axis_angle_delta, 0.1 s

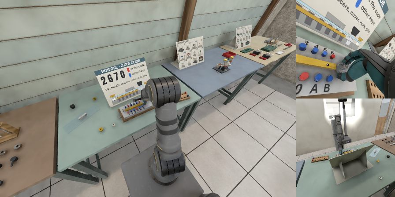R 501 -129 51, 0 2 -100, 87 -50 0, 31, tips 12 17 105, 20 60 105, 5 61 105. Base. Camera 9 119 689, 59 -33 -74, -49 -87 0

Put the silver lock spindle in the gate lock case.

position: 0.0 0.0 0.2; gripper: 3.4; thumb: 0.0 -0.2 0.0; index: 0.0 0.2 0.0; middle: 0.0 0.2 0.0
base: 0.0 0.0 0.0
